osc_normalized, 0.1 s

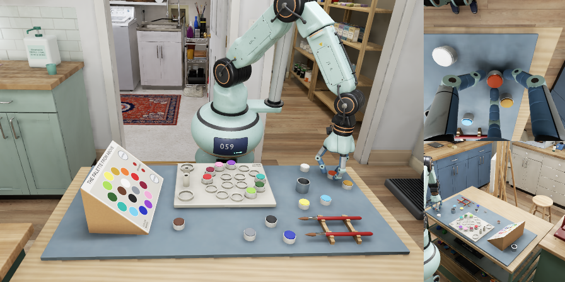R 359 312 33, 0 0 -100, 52 86 0, 37, tips 0 -26 147, 23 14 147, -23 13 147. Base. Camera 1213 -171 591, -89 7 -45, 6 100 3

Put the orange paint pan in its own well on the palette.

[0.003, 0.000, -0.004, 0.000, 0.000, 0.000, 0.62, 0.000, 0.016, 0.013, 0.013, 0.000, 0.018, -0.005, -0.001, 0.018, 0.000, 0.000, 0.000]
